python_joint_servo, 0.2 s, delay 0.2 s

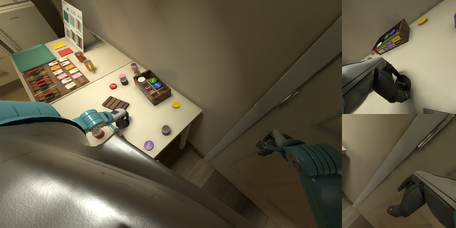R joints 23 33 -33 126 11 -93 48, 445 -199 142, 1 0 -100, 99 -10 1, 33, tips 16 14 124, 15 79 125, 6 44 74. L joints -44 39 17 121 17 -41 36, 266 433 14, 1 0 -100, -96 -28 0, 28, tips 15 -16 124, 15 -76 125, 6 -44 74. Torso joints 328. Base. Head 31 57. Camera 120 36 620, 46 28 -84, 52 -85 0
right.servo_j([0.399, 0.570, -0.572, 2.201, 0.191, -1.615, 0.836])
right.gripper.move(0.033)
right.move_thumb(0.016, 0.014, 0.124)
right.move_index(0.015, 0.079, 0.125)
right.move_middle(0.006, 0.044, 0.074)
left.servo_j([-0.767, 0.674, 0.291, 2.106, 0.302, -0.712, 0.632])
left.gripper.move(0.028)
left.move_thumb(0.015, -0.016, 0.124)
left.move_index(0.015, -0.076, 0.125)
left.move_middle(0.006, -0.044, 0.074)
torso.move(0.328)
base.move(0.000, 0.000, 0.000)
head.move(0.549, 0.999)

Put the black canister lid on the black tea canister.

left.servo_j([-0.823, 0.710, 0.387, 2.211, 0.363, -0.802, 0.657])
left.gripper.move(0.013)
left.move_thumb(0.016, -0.035, 0.121)
left.move_index(0.017, -0.058, 0.122)
left.move_middle(0.006, -0.044, 0.069)
